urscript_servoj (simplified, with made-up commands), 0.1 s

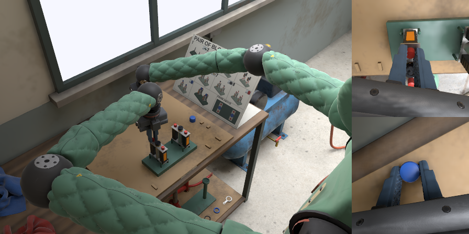R joints 82 26 -105 53 71 -54 59, 1103 -290 28, 43 -15 -89, -33 -95 0, 27. L joints 91 21 -103 96 -91 77 -125, 766 -53 139, 0 1 -100, -34 -94 -1, 11. Torso joints 633. Camera 86 550 1050, 51 -55 -66, -74 -67 -1
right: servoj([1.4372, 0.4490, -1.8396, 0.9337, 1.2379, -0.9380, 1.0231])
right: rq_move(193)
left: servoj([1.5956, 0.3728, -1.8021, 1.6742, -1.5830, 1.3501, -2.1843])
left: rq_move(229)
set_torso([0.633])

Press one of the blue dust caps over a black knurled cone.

right: servoj([1.4375, 0.4493, -1.8391, 0.9335, 1.2383, -0.9386, 1.0223])
right: rq_move(255)
left: servoj([1.5928, 0.3722, -1.8034, 1.6725, -1.5862, 1.3474, -2.1847])
left: rq_move(255)
